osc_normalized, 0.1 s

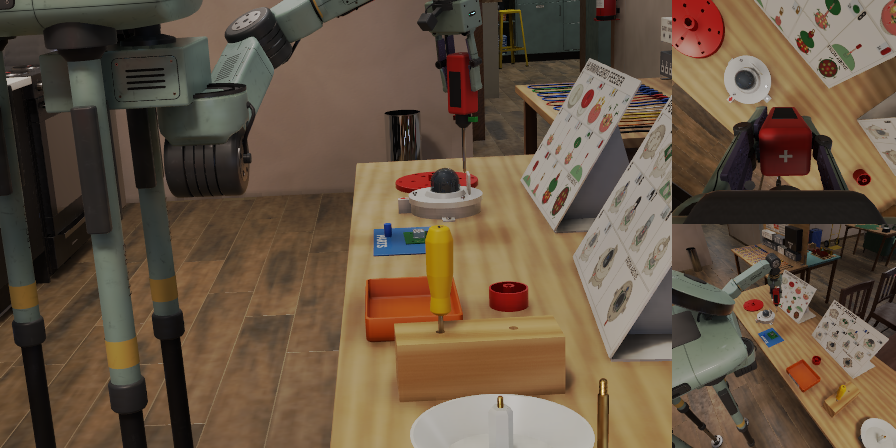R 638 358 1075, 13 12 -98, 72 -69 1, 41. Base. Camera 490 -1420 1291, -5 96 -26, 100 4 -6

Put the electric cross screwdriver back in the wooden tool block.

[-0.002, -0.173, 0.001, 0.000, -0.001, -0.052, 0.50, 0.000, 0.000, 0.000]
